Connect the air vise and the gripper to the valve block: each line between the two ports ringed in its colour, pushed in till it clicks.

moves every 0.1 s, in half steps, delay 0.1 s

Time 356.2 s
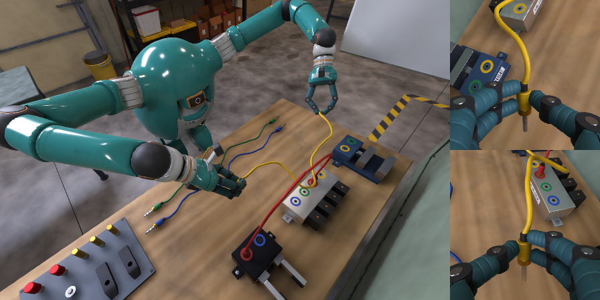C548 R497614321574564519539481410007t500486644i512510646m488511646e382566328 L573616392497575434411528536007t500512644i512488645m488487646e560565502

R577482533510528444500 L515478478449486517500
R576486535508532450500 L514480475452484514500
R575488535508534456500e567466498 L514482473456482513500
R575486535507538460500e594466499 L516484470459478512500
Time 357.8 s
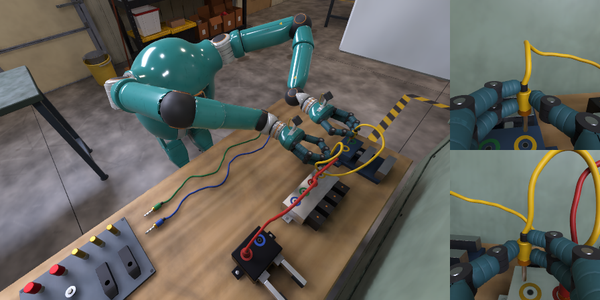C548 R560619340573507432432492427007t500486644i512510646m488511646e462576350 L589619366560507420420508441007t500512644i512488645m488487646e566575475

hold
hold
R496502494502500501500 L500504500498502499500
R491506490 L500508500
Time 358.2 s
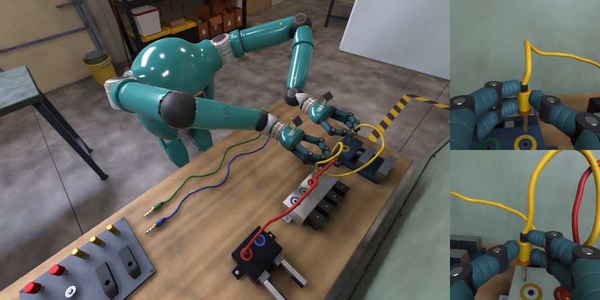C548 R560619340573507432432492427007t500486644i512510646m488511646e462577350 L589619366560507420420508441007t500512644i512488645m488487646e566575475

R491510490502500501500 L499514502499500497500
R493514495502500501500 L497516501499500497500
R497516497 L500522500
R498518499 L502522501
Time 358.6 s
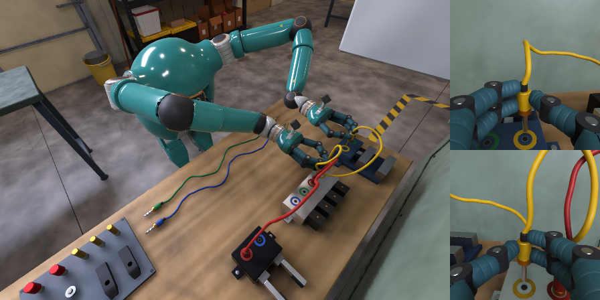C548 R559621338573508432432493427007t500486644i512510646m488511646e460577349 L589622366560506420420508441007t500512644i512488645m488487646e567577474

R500516500 L500518500
R500514500 L500514500
R500514500 L500512500
R500516500 L500514500
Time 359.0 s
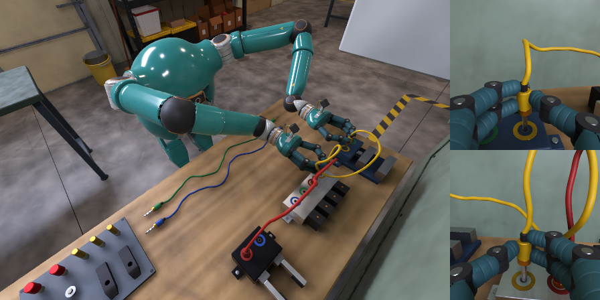C548 R559625338573508432432493427007t500486644i512510646m488511646e461579349 L589625366560506420420508441007t500512644i512488645m488487646e567580473

R500522500 L500522500
R500526500 L500528500
R500534500 L500536500
R501544498 L500546500
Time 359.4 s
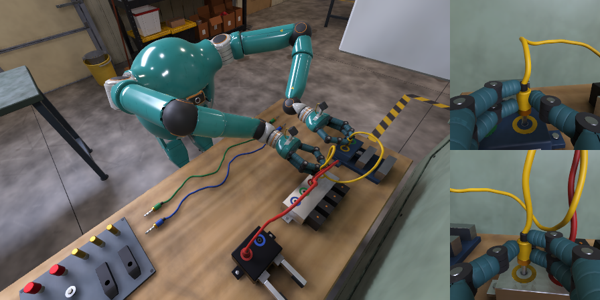C548 R558629338573507432432493427007t500486644i512510645m488511646e462583349 L589629366560505420420509441007t500512644i512488645m488487646e567583471

R501542498 L501544498
R500548500 L500550500
R501548498 L503552499e501512492
R501532498 L502546501e500506494
